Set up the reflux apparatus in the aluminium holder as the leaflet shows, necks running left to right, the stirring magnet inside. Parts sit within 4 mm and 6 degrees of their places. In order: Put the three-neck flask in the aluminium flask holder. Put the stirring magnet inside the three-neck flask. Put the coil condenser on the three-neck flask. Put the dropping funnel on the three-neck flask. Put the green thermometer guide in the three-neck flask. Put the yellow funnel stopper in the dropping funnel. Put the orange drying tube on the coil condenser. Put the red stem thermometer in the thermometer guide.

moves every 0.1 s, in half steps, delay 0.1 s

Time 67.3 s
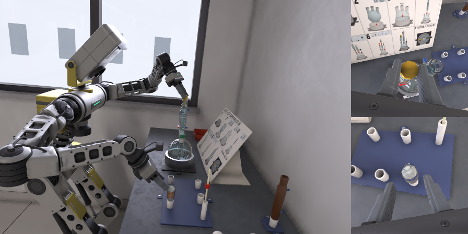C516 R505613432562575523535500406044e411572378 L523553533559577476463500407025e470553601

L500510500
L500510500
L500512500
L500512500
L500510500
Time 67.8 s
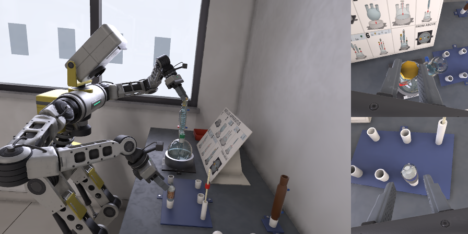C516 R505613432562575523535500406044e411572378 L523556533559577476463500407025e470554602

L499510498
L499510498
L500512500
L501512502
L500512500
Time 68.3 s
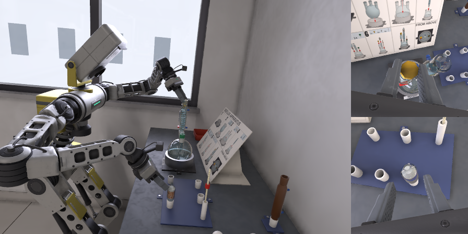C516 R505613432562575523535500406044e411572378 L522559533559577476463500407025e470556603

L500508500
hold
hold
R512516506
R524530509
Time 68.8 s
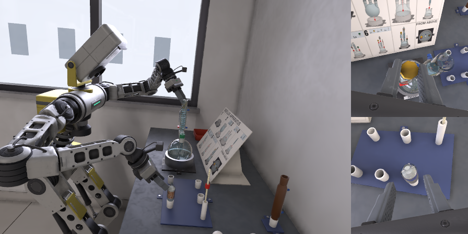C516 R506614432562575523535500406044e412574379 L522560533559577476463500407025e470556603

R530538510
R530536510
R526532508
R520524507
R511512504
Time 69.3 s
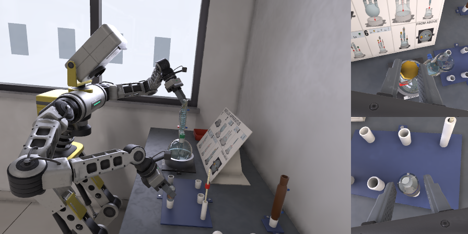C516 R513623435562575523535500406044e418582382 L522560533559577476463500407025e470556603

R504504502
hold
hold
R500500500500500500460 L500502500500500500510
R500500500500500500460 L500502500500500500505
R500500500500500500468
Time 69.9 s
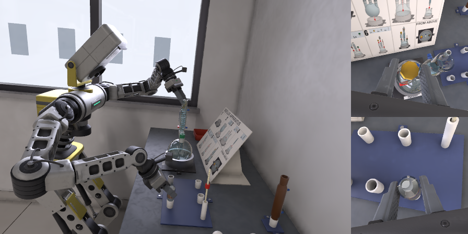C516 R513623435562575523535500406028e419583382 L522560533559577476463500407030e470557603

hold
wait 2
R500480500 L488482504
R500458500 L476466511
R498438501 L466456515
R500430507 L468460517500502500500
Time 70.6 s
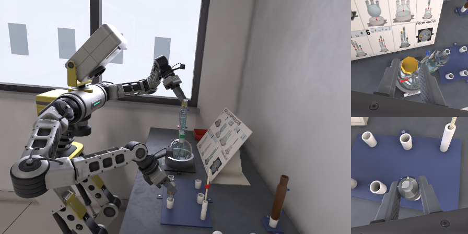C516 R513615435562575523535500406028e419581382 L518554535559577476463500407030e469554604

R501422524 L481476524500508497500
R502416546e544498512 L496496538498512494500
R502414560e565496524 L511518562494520492500
R504416566 L522530576493528490500
R505418571 L525534581493530488500
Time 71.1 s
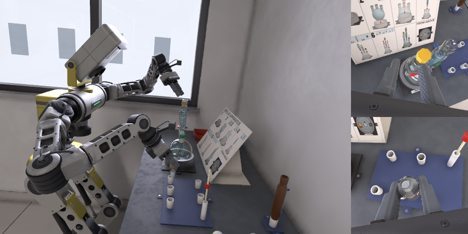C516 R514593447562575523535500406028e433579386 L518554548559573465449500414030e459560616

R507418570 L524528572493528488500
R508420571 L516520555494520492500
R508420574 L509514536496512495500
R509422573 L505508516
R509422573 L502502506
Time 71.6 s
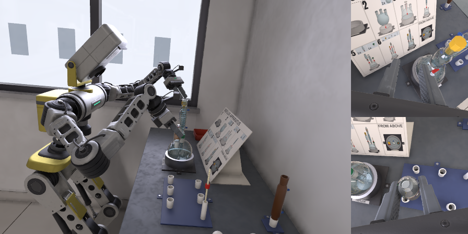C516 R516572466562575523535500406028e455572401 L522559560557567452436500423030e448566625

R509424576
R508426578500500497500
R511428582
R511430582e531422569
R512432583e522420571
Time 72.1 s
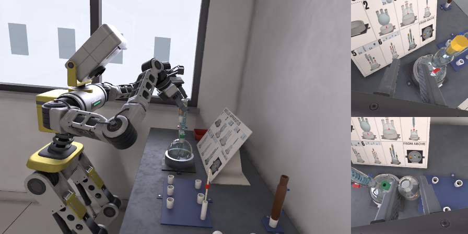C516 R519552488563575523535500406028e469556421 L522559560557567453436500423030e448566625

R512434586e517430577
R512442590e513442585
R511446592e508446591
R510454590
R509466583
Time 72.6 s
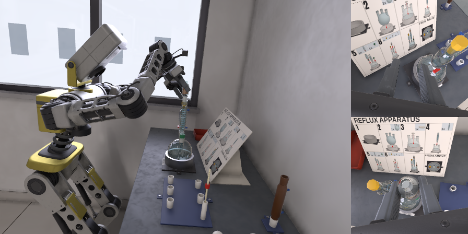C516 R522537512562575523535500406028e472539444 L522559560558567453436500423030e448566625

R508484564
R505500544
R504516522
R502524509
R500518500
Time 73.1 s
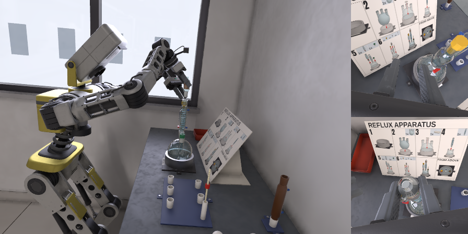C516 R523538522563574523535500406028e472538453 L522559560557567453436500423030e448566625

hold
hold
R500500500
R500502500
R500506500500500503500
R500508500
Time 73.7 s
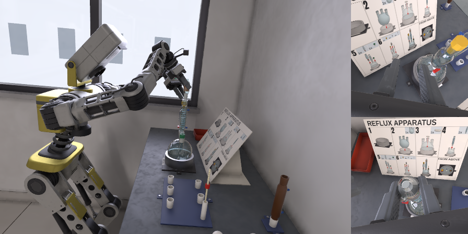C516 R523539522562575523535500406028e472538452 L522559560557567453436500423030e448566625

R500510500
R500512500
R500512500
R500510500
R500510500
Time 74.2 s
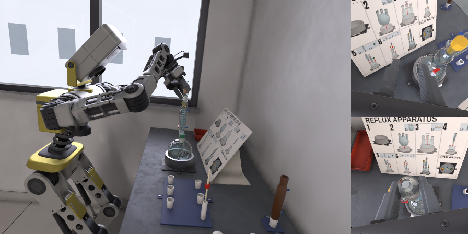C516 R523542522562575523535500406028e473540451 L522559560557567453436500423030e448566625

R500510500
R500512500
R500512500
R500510500
R500510500
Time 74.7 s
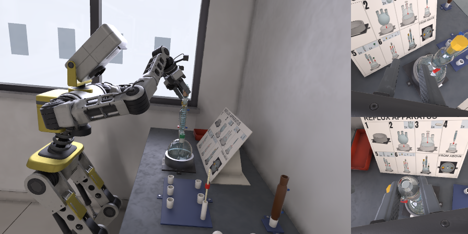C516 R523545522562575523535500406028e473542451 L522559560557567453436500423030e448566625

R500510500
R500510500
hold
R500502500
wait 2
R500502500500500500516
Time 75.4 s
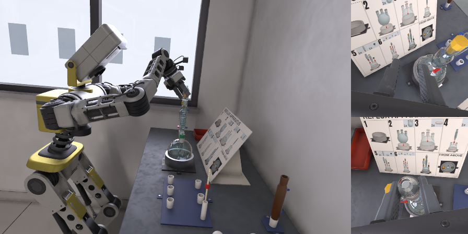C516 R523546522562575523535500406028e474543450 L522559560557567453436500423030e448566625

hold
hold
hold
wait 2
R486484495
R473468490
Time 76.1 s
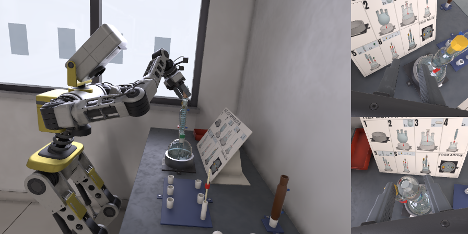C516 R523547522562575523535500406044e473543450 L522559560557567453436500423030e448566625

R464456485
R463458480
R472472466e491478467
R483496448e491490444
R497520422500498500500e494520422
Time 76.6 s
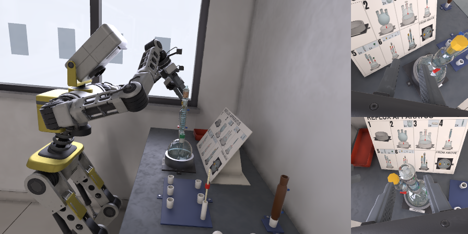C516 R515537516562575523535500406044e471537442 L522559561557567453436500423030e448566625

R508538407500496500500
R516548401
R518550404502498499500
R520552406502498499500
R521552405499496498500
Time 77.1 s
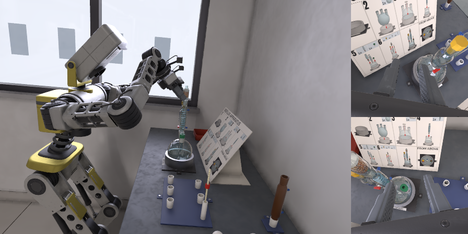C516 R517548491563573525537501407044e467551418 L522559560557567453436500423030e448566625

R524552405499496498500
R524552405502498499480
R524552405502498499500
R524552405
R524552405499498498500
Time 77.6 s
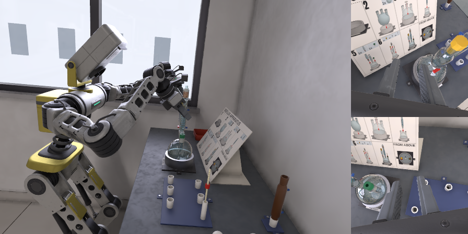C516 R523563465563572528540500408024e454564399 L522559560557567453436500423030e448566625

R524552405499496498500
R524552405502496499500
R524550405
R523552403
R522550406500498497500
